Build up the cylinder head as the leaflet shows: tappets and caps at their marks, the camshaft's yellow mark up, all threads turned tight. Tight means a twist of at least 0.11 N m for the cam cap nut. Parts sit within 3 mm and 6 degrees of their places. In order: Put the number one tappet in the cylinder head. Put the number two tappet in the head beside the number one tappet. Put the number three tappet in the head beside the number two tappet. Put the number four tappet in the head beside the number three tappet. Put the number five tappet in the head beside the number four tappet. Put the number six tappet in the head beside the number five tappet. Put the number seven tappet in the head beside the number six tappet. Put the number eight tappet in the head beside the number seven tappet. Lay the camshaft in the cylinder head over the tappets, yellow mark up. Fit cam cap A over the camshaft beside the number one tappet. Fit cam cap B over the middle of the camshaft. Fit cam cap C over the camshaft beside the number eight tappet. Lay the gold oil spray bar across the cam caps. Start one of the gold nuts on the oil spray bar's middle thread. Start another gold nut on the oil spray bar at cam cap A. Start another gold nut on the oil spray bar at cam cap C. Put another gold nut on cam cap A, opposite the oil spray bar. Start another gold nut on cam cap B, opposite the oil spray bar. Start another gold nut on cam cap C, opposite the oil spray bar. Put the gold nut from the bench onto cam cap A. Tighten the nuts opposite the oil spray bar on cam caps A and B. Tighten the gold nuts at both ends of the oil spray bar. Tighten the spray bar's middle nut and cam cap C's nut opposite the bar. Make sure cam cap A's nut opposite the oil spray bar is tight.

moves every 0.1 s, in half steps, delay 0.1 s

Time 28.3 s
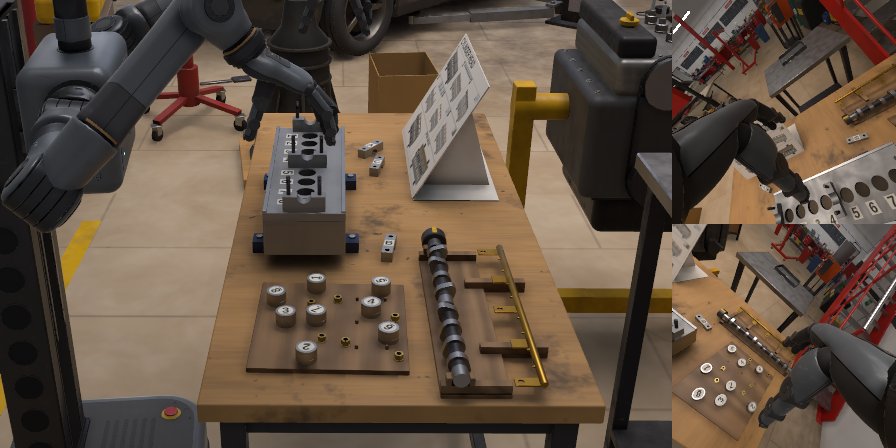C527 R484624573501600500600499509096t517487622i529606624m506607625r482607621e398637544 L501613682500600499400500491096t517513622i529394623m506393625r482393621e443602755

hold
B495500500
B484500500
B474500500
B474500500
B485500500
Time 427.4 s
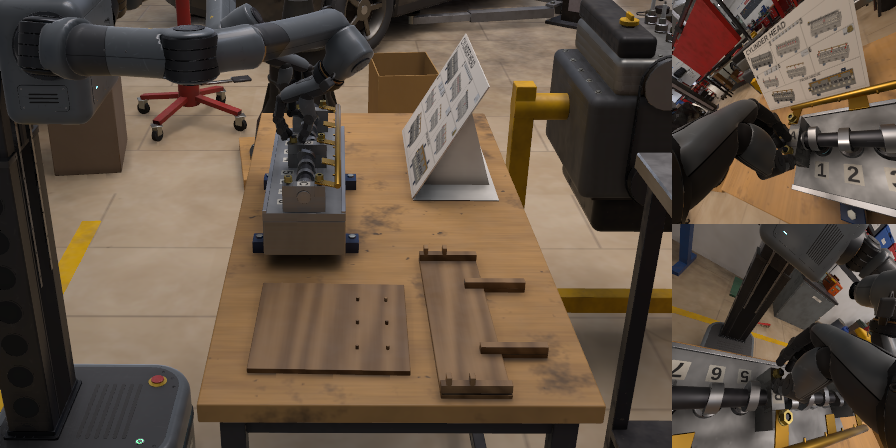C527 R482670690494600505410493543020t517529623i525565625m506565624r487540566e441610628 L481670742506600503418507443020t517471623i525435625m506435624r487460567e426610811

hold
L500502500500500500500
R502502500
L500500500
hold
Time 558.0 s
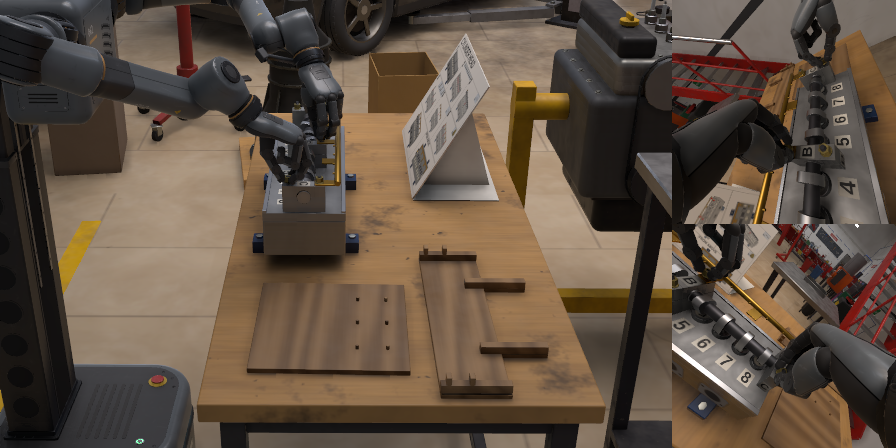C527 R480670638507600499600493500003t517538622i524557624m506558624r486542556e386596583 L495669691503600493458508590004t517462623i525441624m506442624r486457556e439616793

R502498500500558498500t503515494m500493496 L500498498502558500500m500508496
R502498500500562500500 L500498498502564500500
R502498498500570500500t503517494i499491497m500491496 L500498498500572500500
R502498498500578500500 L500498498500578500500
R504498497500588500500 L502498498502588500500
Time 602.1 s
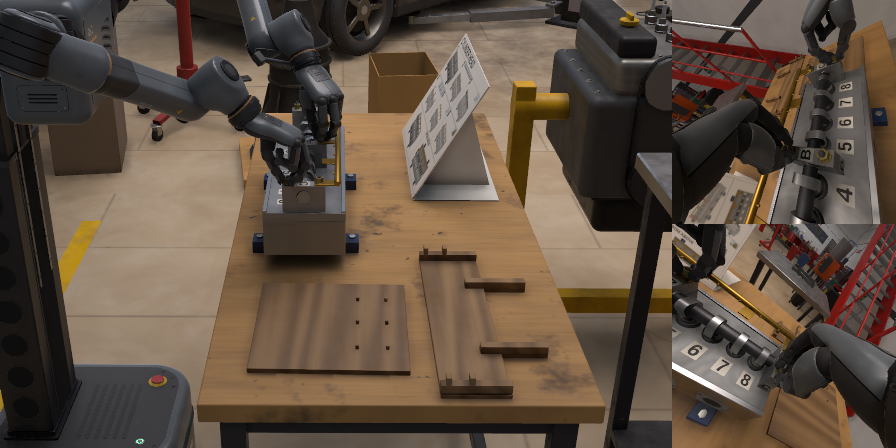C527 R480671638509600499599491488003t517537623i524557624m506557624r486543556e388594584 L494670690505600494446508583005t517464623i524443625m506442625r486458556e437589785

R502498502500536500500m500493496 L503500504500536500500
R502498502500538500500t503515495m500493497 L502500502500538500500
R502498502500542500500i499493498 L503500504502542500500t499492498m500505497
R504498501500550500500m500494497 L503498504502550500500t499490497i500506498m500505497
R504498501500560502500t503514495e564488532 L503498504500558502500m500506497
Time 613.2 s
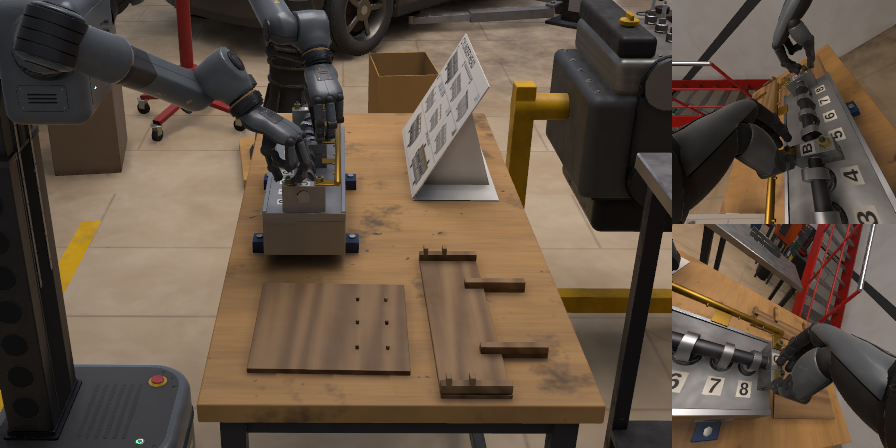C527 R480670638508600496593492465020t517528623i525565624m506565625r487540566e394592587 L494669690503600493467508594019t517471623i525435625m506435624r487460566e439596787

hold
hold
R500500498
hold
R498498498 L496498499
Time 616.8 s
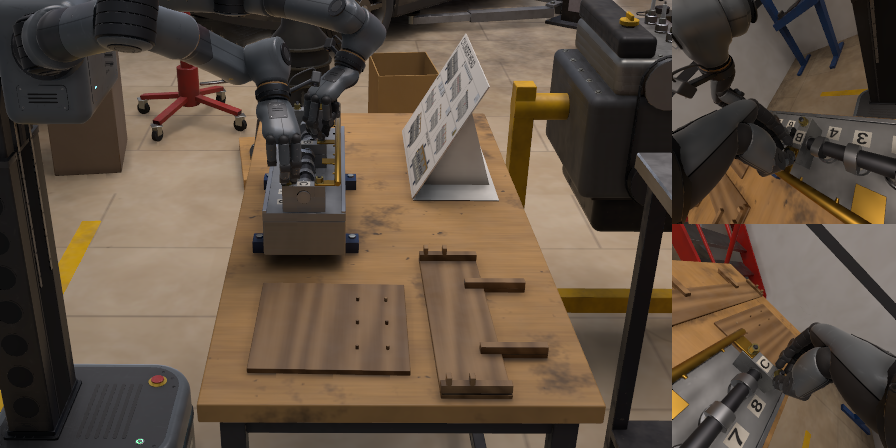C527 R481670638502600493517492402011t517533623i525560624m506561625r487541559e421590603 L495669690496600494564507576008t517466623i525441624m506441624r487459558e446615762

R498498500500490500500t500497500i500504500r500499506 L498500502500490500500t499504501i500495501m500495501r500501506
R498498500500484500500r500500506 L500500500500484500500m500498500r500500506
R500500500500472500500r500500504 L500500500500472500500
R498500498500444500500 L498500500500444500500r500500502
R496500499500420500500r500500501e432500449 L496500501500418500500e479464598
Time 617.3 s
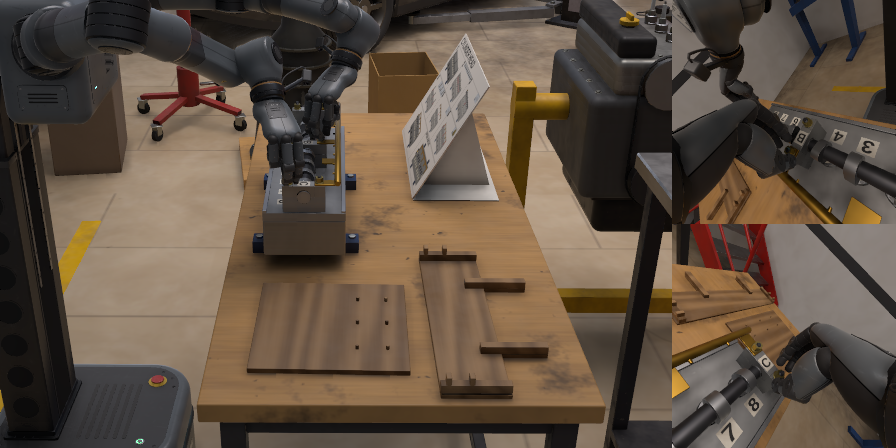C527 R481670638504600493543492410019t517529623i525565624m506565625r487540566e415590598 L495669690498600494541506591019t517471624i525435625m506435624r487460566e445614774

R494498501500414498500t500499501 L494498501498414500500r500500501
R494498499500420498500 L494498501498422498500e476440560
R497500496500432500500 L496500499498432498500
R500502498502442500500 L500500498498442500500
R500502498502452500500 L500502498500450500500
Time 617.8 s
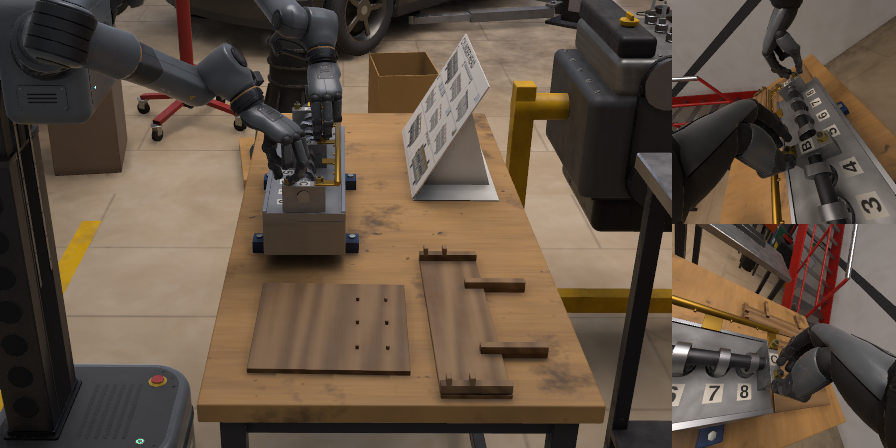C527 R480669638508600496590491458020t517528624i525565624m506565625r487540566e396592587 L494669690503600493474507596019t517471624i525435625m506435624r487460566e439599788

R500500498500458500500 L500500500500456500500e487434484
R500498498500460500500 L498498500498462500500
R500498498502462500500 L498498500498462500500
R500500498502460500500 L498502498500458500500
R500500500500454500500 L500502498500452500500
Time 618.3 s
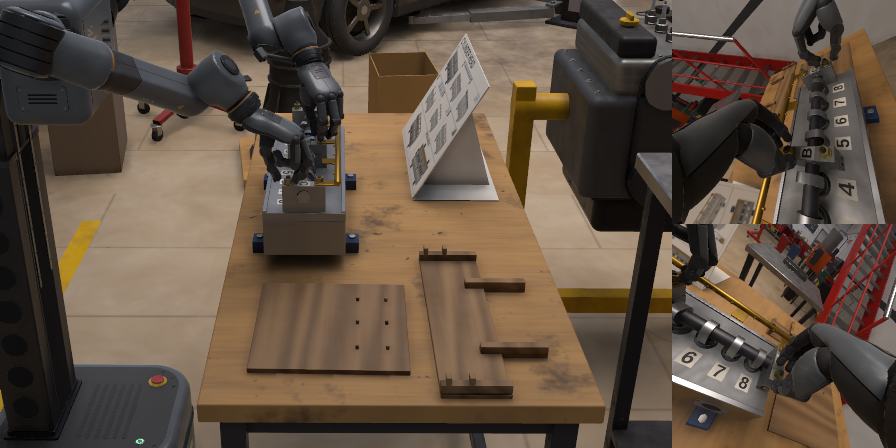C527 R480669638508600499600492496020t517528624i525565624m506565625r487540566e386594584 L494669690505600495440507579019t517471624i525435625m506435624r487460566e437588785

R500500500500446500500 L502500498498446500500
R500500498500442502500 L502498498498442498500e509518494
R499500496500446500500 L502498498500444498500
R500500498500452500500 L500498498500450500500
R500500498500456500500 L500500498500456500500
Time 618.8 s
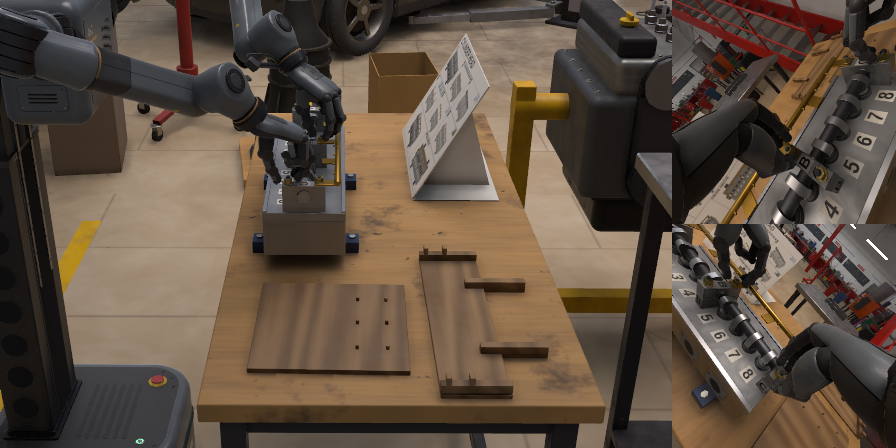C527 R480670637507600503590492544020t517528624i525565624m506565625r487540566e381594583 L494669690507600497409508540019t517471624i525435625m506435624r487460566e439593783

R502498500500458500500 L500500498500460500500
R500500500498462500500 L500500500500462500500
R498500500498462500500e522486508 L500500498500462500500e507496466
R498500498500458500500 L500500498500460500500
R500500498500454500500 L500500498500454500500
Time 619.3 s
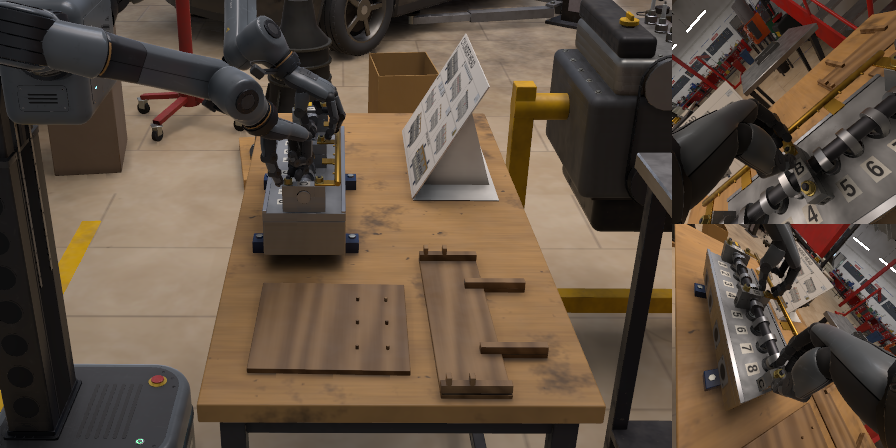C527 R480669637506600504567492574020t517528624i525565624m506565625r487540566e386591585 L494669690508600499400508503019t517471624i525435625m506435624r487460566e442593775

R500502498500446502500 L502500498500446500500
R502500500498436502500 L502500498500438500500e509504435
R502500502500420502500 L502502498500422502500
R502502502500404502500e586510533 L504502497500406500500
R502504500500394500500 L504502497502398500500
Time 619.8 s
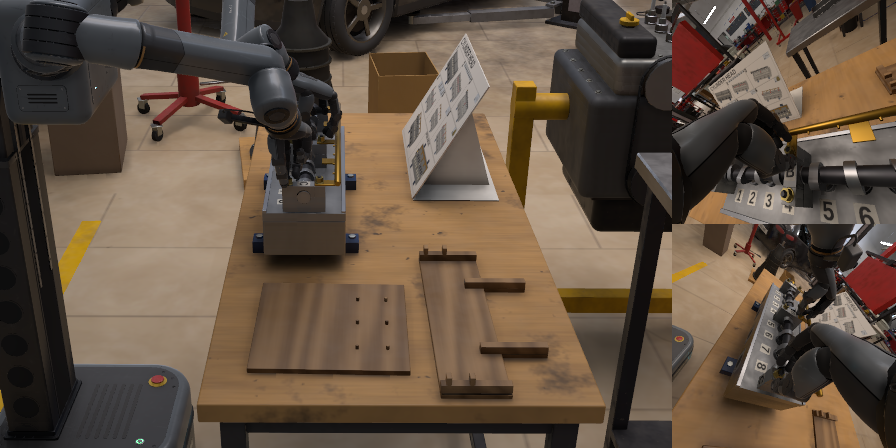C527 R480670637502600506506494600020t517528624i525565624m506565625r487540566e402592590 L494669689506600503420507440019t517471624i525435625m506435624r487460566e444597756

R504502499500398500500 L502502500502400502500e494538401
R502502502500436502500 L500502500500436502500
L498500500500478500500
hold
R496498499498500500500
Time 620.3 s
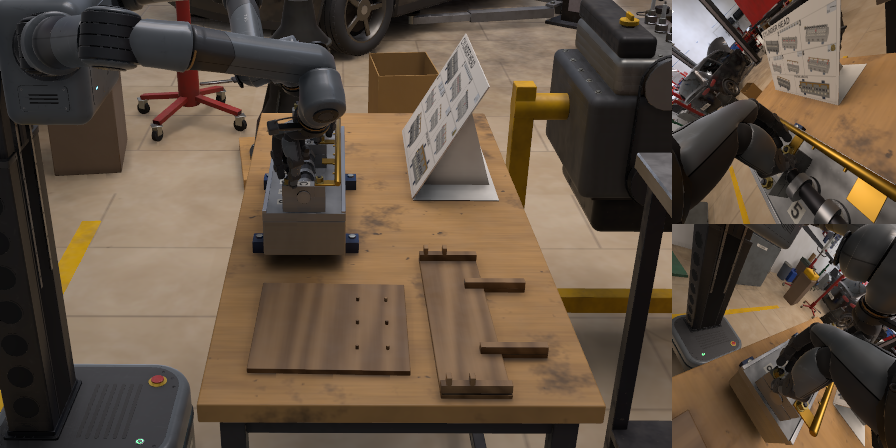C527 R481670637498600507459493591020t517528624i525565624m506565625r487540566e415595596 L494669689503600506457507410019t517471624i525435625m506435624r487460566e443602743

hold
hold
hold
R500500502 L502502502
R500500502 L502502502
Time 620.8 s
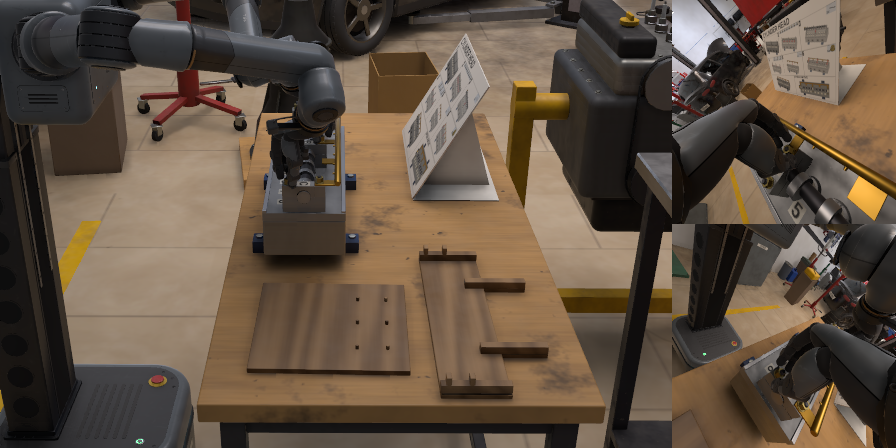C527 R481670637498600506459493591020t517528624i525565624m506565625r487540566e415595597 L495670689503600506457507410019t517471624i525435625m506435624r487460566e443602743

hold
L502500500
hold
hold
R498502502500502500500t500506500i500497501m500495500 L498502500500502500500t500495500i499505500m500504500
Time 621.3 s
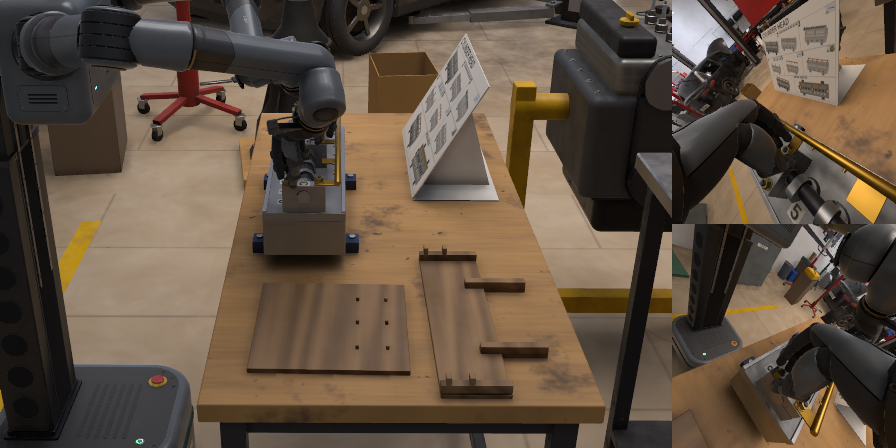C527 R481670637498600506459493591020t517528624i525565624m506565625r487540566e415595597 L495670689503600506457507410019t517471624i525435625m506435624r487460566e443602743

R498504502500506500500 L500502500500504500500t500494500i499506500m500505500
R498502500500508500500t500507500i500495500m500494500 L500502500500506500500i499506500m500505500
R498500498500508500500t500506500i499493500m500494500 L500500500500508500500t500495500i499507500m500505500
R498500500500508500500t500501500i499494500m500494500 L500500500500508500500t501500500i499506500m500505500
R498500502500510500500t500500499m500499499 L498500500500510500500t500498499i500502499m500501500
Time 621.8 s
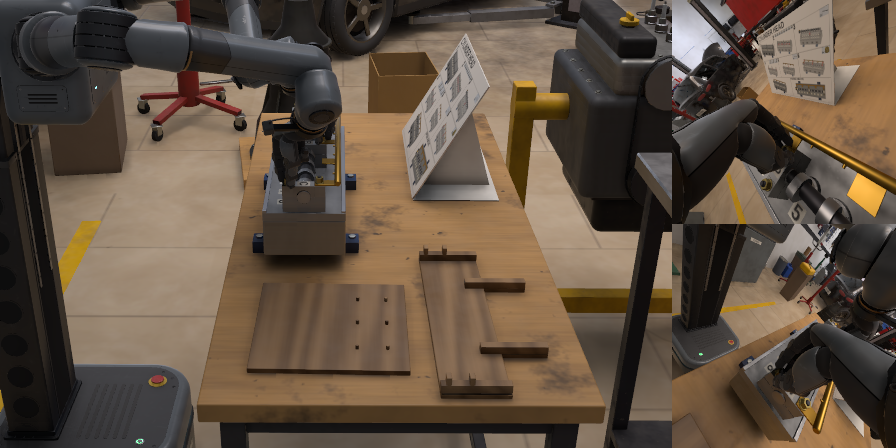C527 R481671637499600507465493593008t516534625i524558626m506558626r487540566e414595595 L495670689504600506452507413007t516466624i524443626m506441625r487460566e443602744

R500500500500520500500t502515495i500495498m500495497r500500499e484490493 L498500500500520500500t502486495i500506497m500505497r500500499
R500500498500536500500t503528489i499490495m500490494r500500497 L498500500500536500500t503475490i499511494m500509494r500500497
R498500500500564500500t504531487i499487494m500488494 L498500500500560500500i499511495m500509495e503472555
R496500503500590498500t503524491i499489496m500489495r500500497 L498498502500582500500t502477491i499511496m500511495r500500497
R496500503500594498500t504524490i499490496m500488494r500500497 L498498502498592500500t503476490i499511496m500512494r500500497
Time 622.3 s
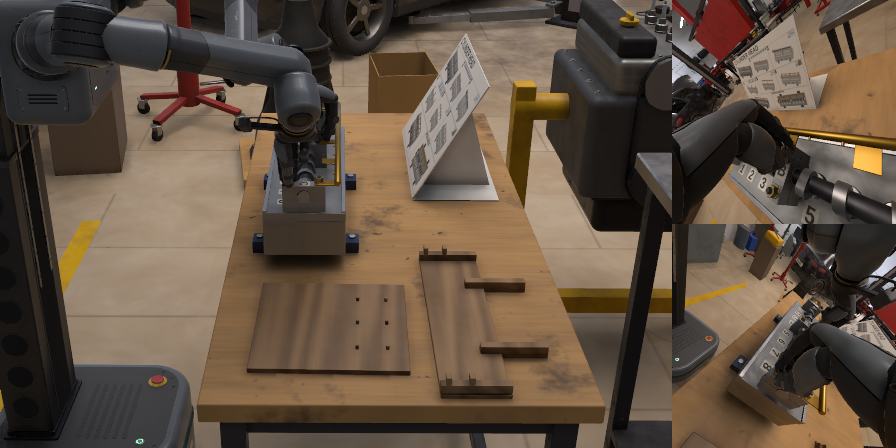C527 R480671637502600506512493599003t514537623i524556624m506558625r487540563e401592590 L495670689506600504418507443003t517463623i524445624m506441624r487460563e444597756

R498500502500584500500t506527488i499488495m500486492 L500498502498590500500t503473488i499513495m500514493r500500497e492478591
R502500502500570502500t508529487i499488495m500483491r500500497 L500498502500578500500t504471487i499515494m500516492r500500497
R502500500500558500500t510530486i499488495m500482491 L502498500500562500500r500500497
R504500499500548500500r500501497 L502498500500552500500e490494549
R504500499500544500500t511531485m500482490 L502498502498548500500t504471486m500516491r500499498
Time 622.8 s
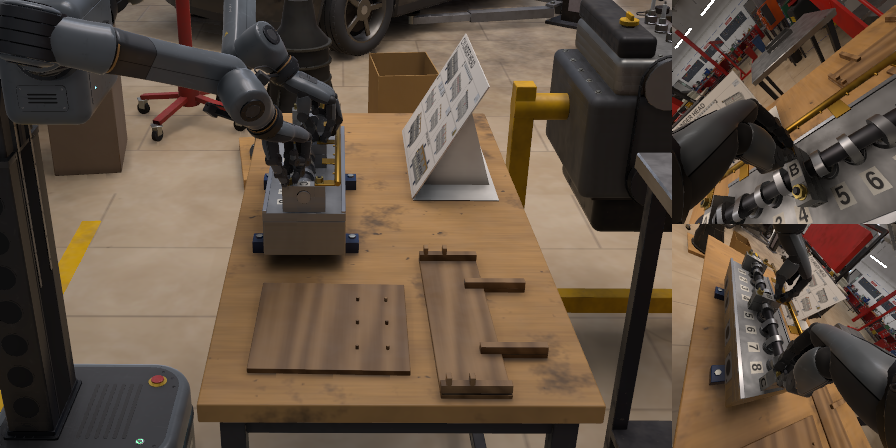C527 R480671638506600505568493573002t512538623i524554624m506559625r487541559e386591585 L494670689508600500401508507002t516462623i524446624m506441625r487460559e442594774

R504500499500540500500 L502498502498546500500
R504500499500538500500t513531485r500501499 L502498502500546500500
R505500497500540500500 L504498501500546500500r500499499e490494529
R505500497500542502500t512531486i499489495m500483492r500501499 L504498501500544500500
R505500495500546502500 L504498501500544500500
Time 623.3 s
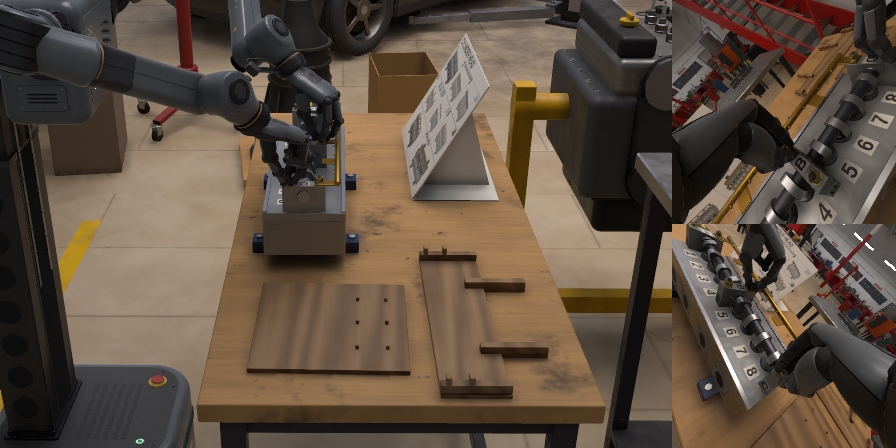C527 R480671638508600503589492544001t506538622i524552623m506559625r487542557e382593584 L494670689507600497413508548002t517462623i524445625m506441625r487458557e439593784

R503500495500550500500t514532486i499489495m500482491 L504498501498546502500
R503500495498554500500 L502498502498546502500
R503500493500554502500 L502500500500544500500e492470491
R503500493500554500500 L502500500500540500500t501473487i499516493r500499499
R501500494498556500500t518530487i499493497m500480490 L502500500500536500500
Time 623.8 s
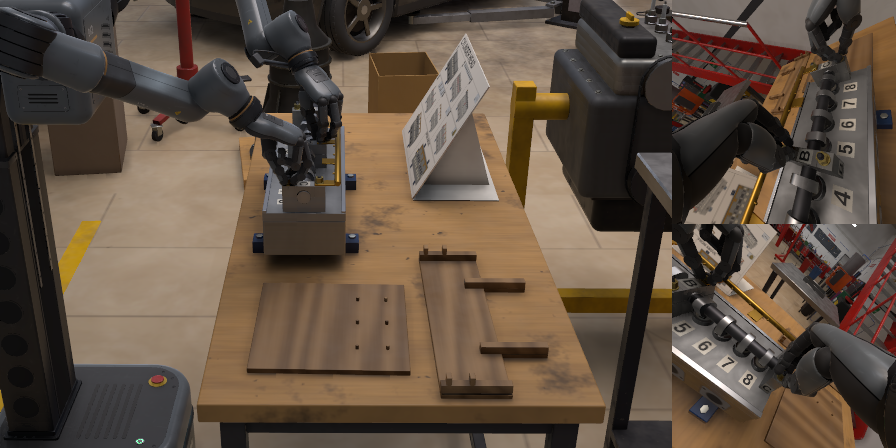C527 R480671639509600500600491499000t503541621i524548622m506559625r486543557e385594584 L494670690505600494440508580002t520462623i524444625m506442624r486458557e437588784

R501500494498556502500t517529487i499492496m500481491 L502498500500532500500
R499504494500554502500e549488519 L502498500502528500500
R499508496498554502500t515519491m500483491 L502498500502528502500t498474487
R499508496498554502500 L502498500500532502500
R497506496499554504500 L502498500500538500500t496474487m500514492
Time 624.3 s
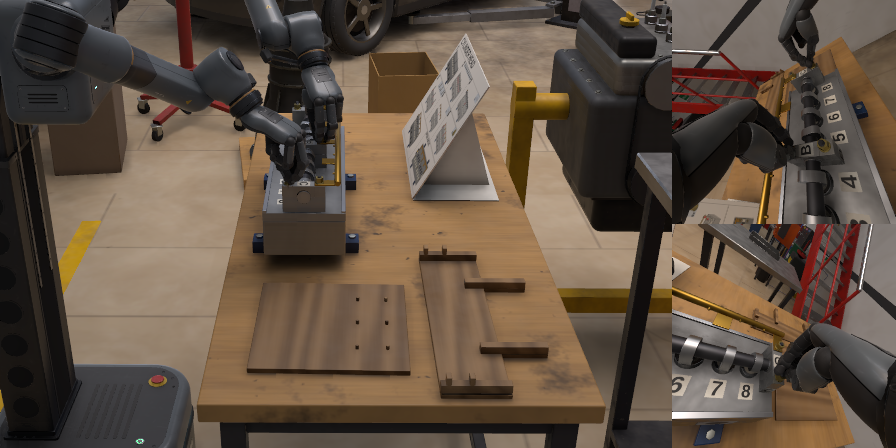C527 R481670639509600497587491451000t505552617i524547621m506558625r486543557e398592588 L494670690503600493465508593001t522461623i524444625m506443624r486457556e438591784

R497506496499554504500 L500498500500542500500
R495506497498554502500 L500498500500546502500t494474488i499517492
R496506499500554502500 L500498502500546502500
R494506499501554504500 L500498502500546502500e516546476
R494506499501550504500 L500498500500544502500t491476488i498519491
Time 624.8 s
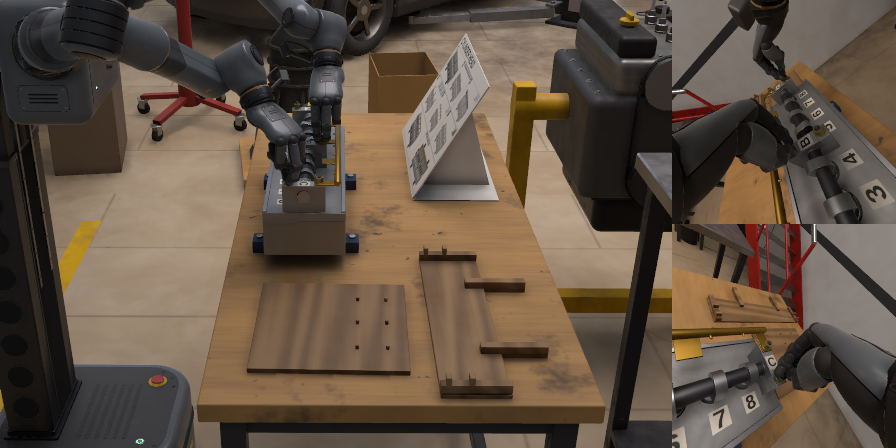C527 R482670639506600494553492416000t505555616i523544620m506559626r486543557e412590596 L495670690501600492505507600001t524460622i524442625m506443624r486457556e442607784

R492504500498532502500 L498498500500530502500
Lt488477488
hold
Lt486477489
hold
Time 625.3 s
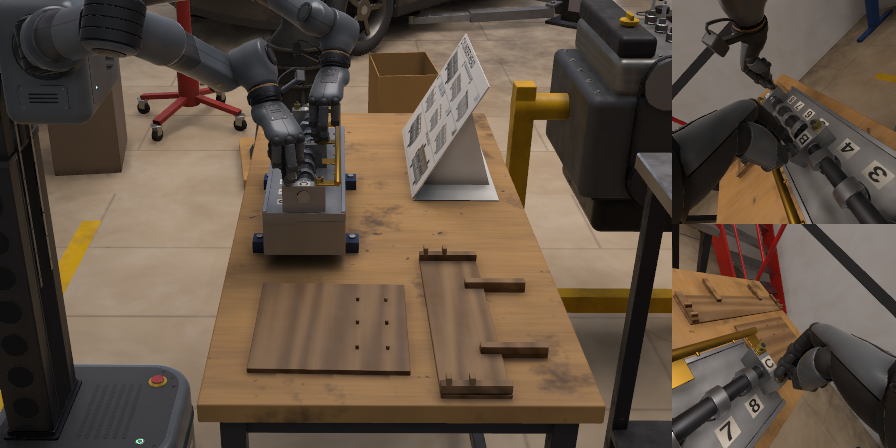C527 R482670638505600493541491409000t505556616i523543619m506560626r486543557e416590599 L495670690500600492517508598000t525459622i524442625m506444624r486457556e443609782

Lt484477489
L494496499
L492494500
L490494500
hold
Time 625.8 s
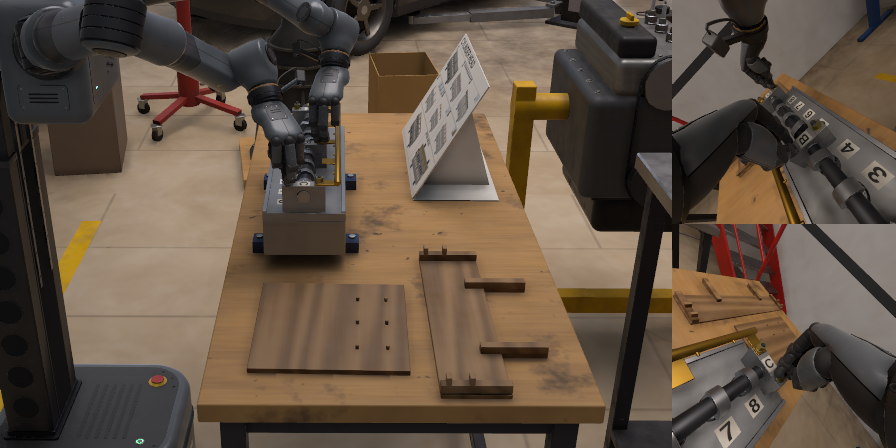C527 R482670638505600493541491409000t505556616i523542619m506560626r486543557e416590599 L495670690501600492517507598000t525459623i524442625m506444624r486457556e443609782

hold
Rt514512494i500499499 L492494500t490483492i499514495m500509495
R492502502t512504499i500505502m500486493r500499502 L494492499t496495499i500504499m500503499
R495500503t507488505i501517506m500498497r500499505 L494490499t500501500i500499500m500499500
Rt509474507i502523507m500505498r500497507 L494490499t500501500m500498500
R496502503500498502500t509473507i502524507r500498507 L496490499498500502500t499502499i500499499m500498499
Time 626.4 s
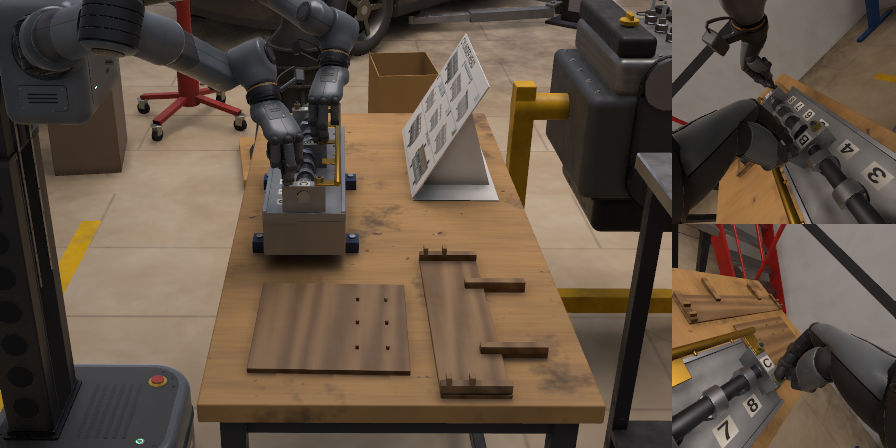C527 R481669638505600493540491409000t509551617i524549621m506562625r487541561e415590599 L494669690500600492518507598003t525461623i525441625m506442624r486457556e443609782

R498506502501496504500t510471507i502522505r500499505 L500496502500496502500t500502500i500497500m500497500
R503508504501492504500t506476504i501508501 L504500501500494502500t498507500i501494500m500494500r500501503
R502504502500490502500t501494501i500501500 L504502501500492500500t495508501r500501505
R498500498500484500500t499503500i500497499e486494493 L498500500500484500500t494507501m500496500r500501506e494482511
R495498497500470500500 L494498499500478500500t495504501r500501505
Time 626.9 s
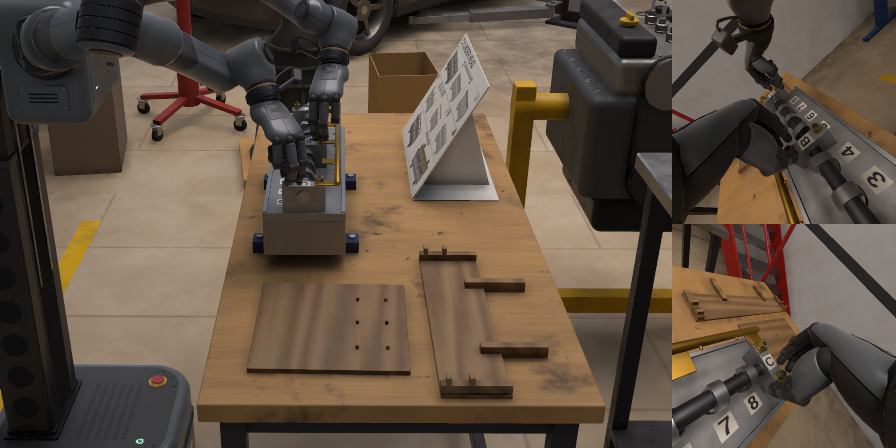C527 R481670639504600494549492413025t518524624i525566625m506565625r487540566e414590598 L495669691500600492509508599017t521469623i525435625m506436624r487458561e442607783

R496498499500438500500t499504500 L496498499500480500500t497502500r500501505
R498500498500406500500 L500500498500486500500r500501504
R497500496500392500500 L500502498500490500500t499501500r500501503
R494502493500392500500 L500500498500492500500t499501500
R495502497502400500500 L498502498500492500500
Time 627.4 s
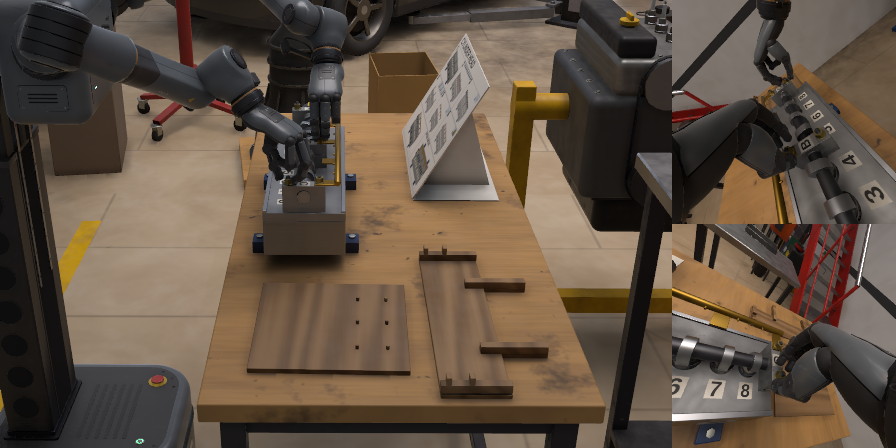C527 R481670638507600497597492476021t517528624i525565624m506565625r487540566e391593585 L494669690501600492496508600019t517471624i525435625m506435624r487460566e441604785

R498500500502416498500 L498502502500492500500
R502500500502450498500 L501502504
L502502502500498500500
hold
R500500500500500500500 L500500500
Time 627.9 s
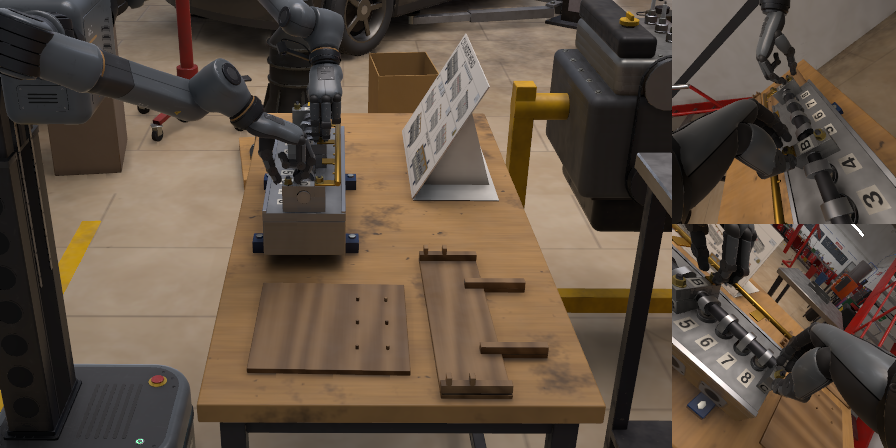C527 R481670638508600501598492516021t517528624i525565624m506565625r487540566e383594583 L494669690501600493492507599020t517471623i525435625m506435624r487460567e441603786

hold
hold
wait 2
R498500500 L502500500
L504502499
hold
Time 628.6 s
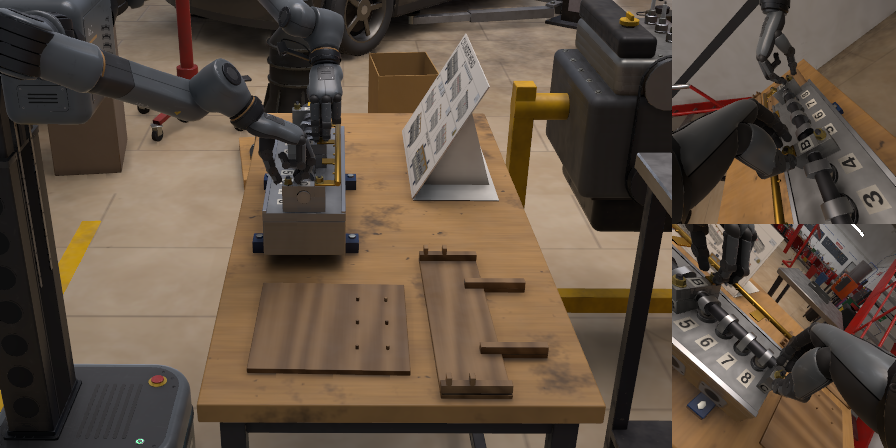C527 R480670638508600500598492516021t517528624i525565624m506565625r487540566e383594583 L495669690501600493492507599020t517471624i525435625m506435624r487460567e441603786

hold
hold
Le499508504
Le499534513
Le499552515
